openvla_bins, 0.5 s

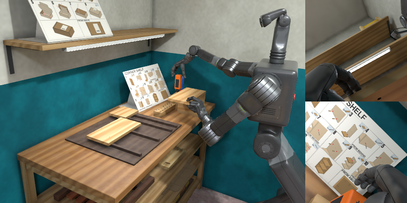R 194 -193 1951, -3 94 33, -90 -17 41, 81, tips 14 -2 125, 21 93 125, 4 95 125, -12 94 121, -28 95 107. L 225 9 1630, -76 -26 60, -5 94 35, 21, tips 14 -28 122, 23 -63 124, 5 -65 124, -10 -42 58, -21 -41 54. Base. Camera 689, 3 -94 -34

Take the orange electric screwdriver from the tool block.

126 172 144 128 128 128 205 128 126 128 128 128 128 128 127 128 128 126 128 128 126 129 128 128 128 128 128 128 54 128 128 128 128 128 128 128 128 128 128 128 128 128 128 128 128 128 128
